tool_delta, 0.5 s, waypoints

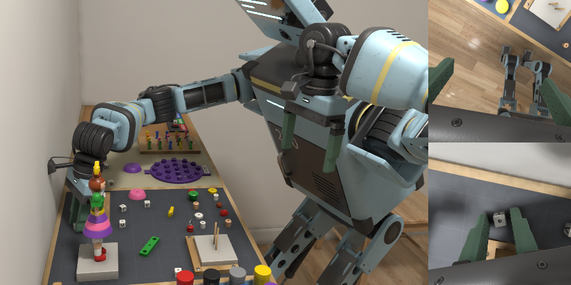R -278 559 888, -17 98 -12, -60 0 80, 28. L 201 295 766, 0 100 0, -50 0 87, 110. Base. Camera 576, 3 35 94, 100 -8 0

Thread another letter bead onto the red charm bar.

R500500499500500500479 L500500500 B500500500
